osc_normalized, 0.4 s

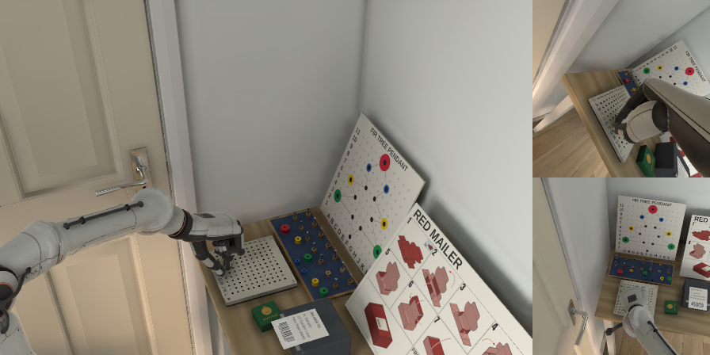R 573 -24 44, 5 -24 -97, 99 -13 8, 0, tips 21 54 176, 23 76 179, 9 63 92, -15 60 82, -31 59 74. Base. Camera -246 -789 1169, 63 48 -61, 60 -80 -2

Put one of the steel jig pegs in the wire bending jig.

[0.001, 0.001, -0.021, 0.000, 0.000, 0.000, 1.00, 0.000, 0.000, 0.000, 0.000, 0.000, 0.000, 0.000, 0.000, 0.000, 0.000, 0.000, 0.000, 0.000, 0.000, 0.000, 0.000, 0.000, 0.000]
